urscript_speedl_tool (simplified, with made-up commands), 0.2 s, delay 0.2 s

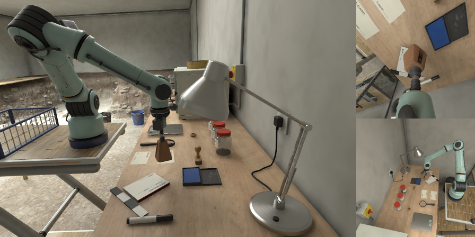R -73 302 718, 0 100 0, 96 0 -27, 0. Camera 469, -1 29 96, 100 5 0

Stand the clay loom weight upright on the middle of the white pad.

speedl(in_tool([-0.107, -0.085, 0.139, 0.00, 0.00, 0.00]), a=5)
rq_move(255)
